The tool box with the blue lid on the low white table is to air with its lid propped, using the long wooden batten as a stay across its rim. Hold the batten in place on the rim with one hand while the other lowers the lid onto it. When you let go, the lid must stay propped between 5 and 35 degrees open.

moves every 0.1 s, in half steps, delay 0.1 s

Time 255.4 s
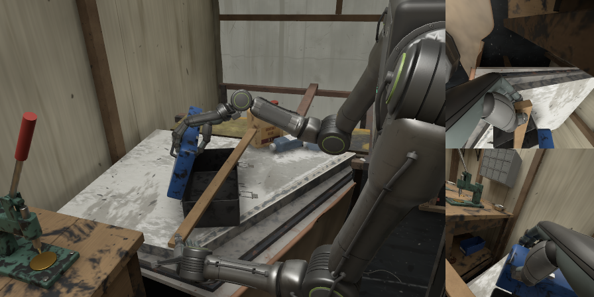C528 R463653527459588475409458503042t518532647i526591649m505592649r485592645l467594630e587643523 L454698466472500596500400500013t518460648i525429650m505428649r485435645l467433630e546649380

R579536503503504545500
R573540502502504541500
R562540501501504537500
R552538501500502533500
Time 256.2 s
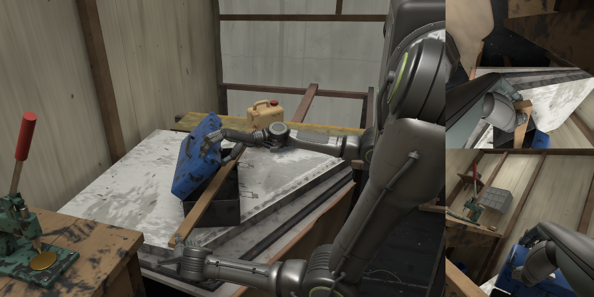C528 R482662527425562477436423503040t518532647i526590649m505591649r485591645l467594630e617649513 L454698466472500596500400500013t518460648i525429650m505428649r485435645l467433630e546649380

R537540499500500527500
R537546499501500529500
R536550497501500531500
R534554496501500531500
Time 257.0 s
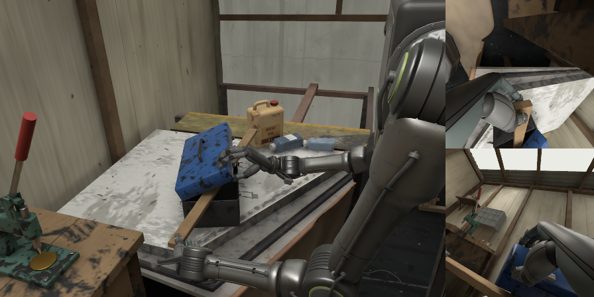C528 R493676526409533477465406502041t518532647i525590649m505590649r485591644l467594630e618650509 L454698466472500596500400500013t518460648i525429650m505428649r485435645l467433630e545649380

R511536493500498515500
R509530494501498512500
R504524493502498508500
R502516493501498506500
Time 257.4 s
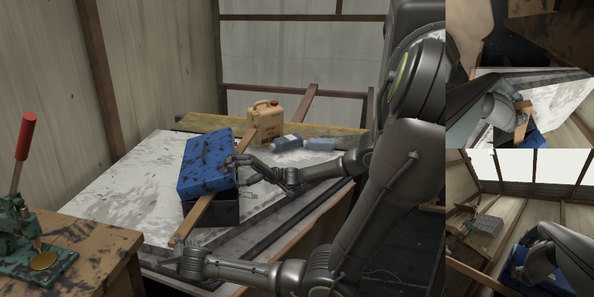C528 R495681526405522477477403501041t518531647i525590649m505590649r485591644l467594630e612650510 L454698466472500596500400500013t518460648i525429650m505428649r485435645l467433630e545649380

R500510494
hold
hold
Ri500491499
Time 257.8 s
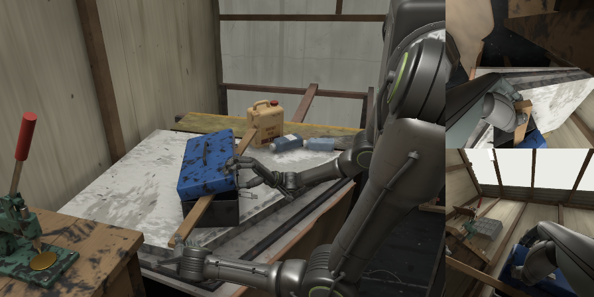C528 R495683526404518477481402501040t518533647i525591649m505591649r485591644l467594630e608650510 L454698466472500596500400500013t518460648i525429650m505428649r485435645l467433630e545649380

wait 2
R501506496t501507499i500494499m500496499r500498500 L502496500t501489497i499509497m500504498
Rt500502500i500498500m500499500r500499500 Lt500497499i500503499m500501499
R501508496t500499500i500501500m500500501r500501500 Lt500501500i500499500m500499500
R501508496m500499500l500501500 Lr500499500l500499500
R503508495t500499500m500500499l500502500 Lt500501500r500498500l500498500
R503506497t500498500i500499500r500499500l500502500 L501498498t500501500i500500499m500499500r500498500l500498500
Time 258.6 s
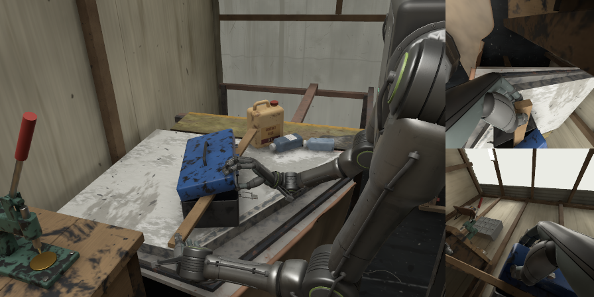C528 R496683526405519477481402501044t518532647i525594649m505594650r485594645l467594630e608650511 L454698466472500596500400500016t518461648i526427650m504427649r485435645l467433630e546649380

R508504498t500496500i500501500m500501499r500502500l500503500 L506500492t500504500i500498500m500497500r500496500l500496500
R516502500t500489501i500505500m500504500r500505500l500507500 L513500486t500506500i500492499m500493500r500491500l500492500
R532496504t500487501i500505500m500504500r501505500 L526502473t500508500i499490499m500491500r500490500l499486500
R549488506t500490500m500503500r501504500l500503500 L538500462t500509500i500490499m500490500r500489500l499485500
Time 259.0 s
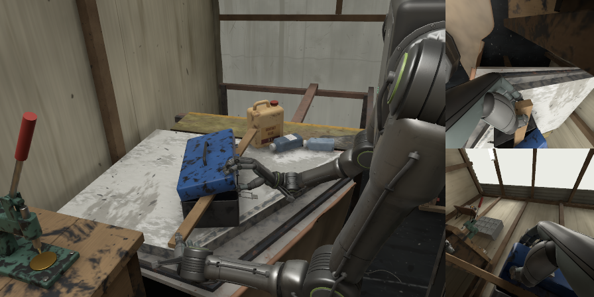C528 R496684526405520477480402501054t518527648i525598649m505598649r485598645l467599630e609650511 L455698465472500596500400500024t518465648i526424650m504423649r485429645l467428630e546649380

R568478510t500494500r500501500l500499500 L553500448t500510500i500492500m500490500r500488500l501487500
R581468511i500499500m500500499r500499500l500498500 L561500439t500509500i500493500m500492500r500487500l501489500
R591460510i500498500m500498500r500497500l500498500 L563498439m500496500
R593454508i500497500m500497500r500497500l500498500 L558496444
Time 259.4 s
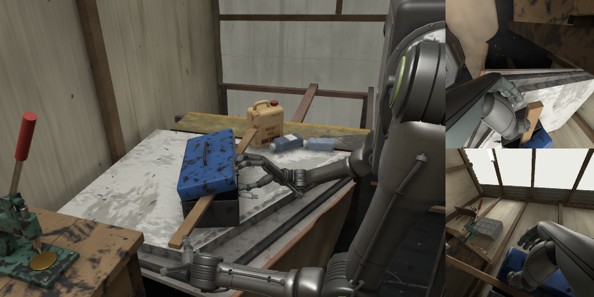C528 R506682528405520476479402501067t518516648i525601649m505601649r485601645l467601630e620650510 L462699458472500596500400500048t518476648i525412649m504410649r485413645l467409630e555651375

R585452503i500497500m500497500r500497500 L545496456
R570456501i500497500m500497500 L533496467
R551464498 L520498481
R532474498r500499500
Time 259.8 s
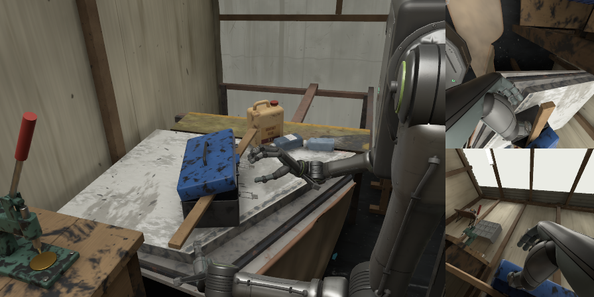C528 R520675529405521476479402500064t518516648i525597649m505597649r485597645l467599630e636648510 L471698450472500596500400500052t518479648i525409649m504409649r485409645l467406630e565653371

R518484498i500499500
hold
hold
hold
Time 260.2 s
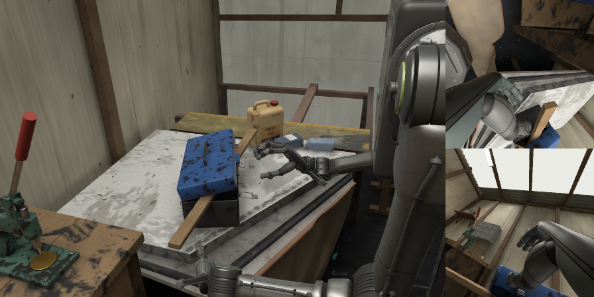C528 R524672529405520476479402501063t518516648i525596649m505596649r485597645l467599630e641647509 L472698450472500596500400500052t518479648i525409649m504409649r485409645l467406630e566653370

hold
R501498498
hold
R500498498 L499500496
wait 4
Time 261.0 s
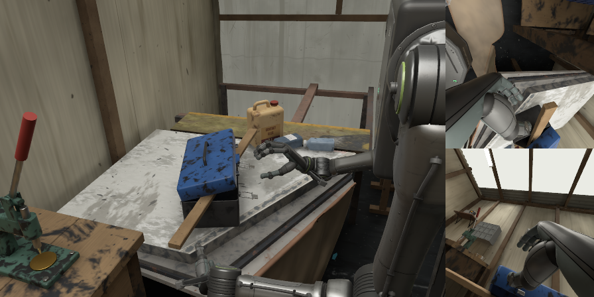C528 R524672529405520476479402501063t518516648i525596649m505596649r485597645l467599630e641647509 L471698449472500596500400500052t518479648i525409649m504409649r485409645l467406630e566653370

R501498498
hold
hold
hold
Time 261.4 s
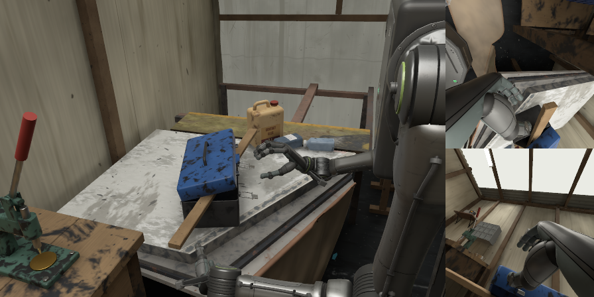C528 R524672529405520476479402501063t518516648i525596649m505596649r485597645l467599630e641647509 L471698449472500596500400500052t518479648i525409649m504409649r485409645l467406630e566653370

L502498500
hold
hold
hold
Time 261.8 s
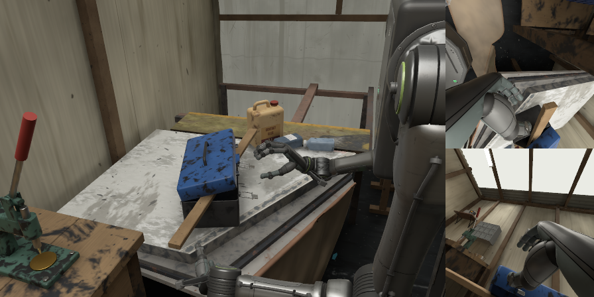C528 R524672529405520476479402501063t518516648i525596649m505596649r485597645l467599630e641647509 L471698449472500596500400500052t518479648i525409649m504409649r485409645l467406630e566653370

done
